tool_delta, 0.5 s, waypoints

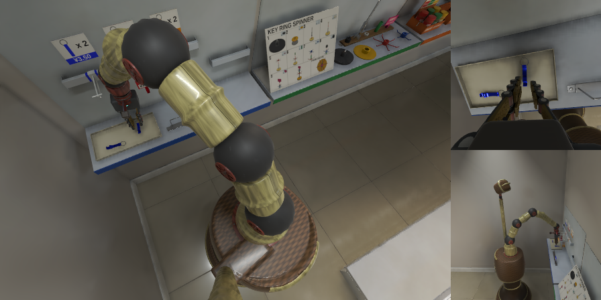R -398 758 519, -11 99 0, 94 10 31, 22. Base. Camera 826, 0 89 45, 100 0 0

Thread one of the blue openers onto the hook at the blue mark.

R504496540500502500500
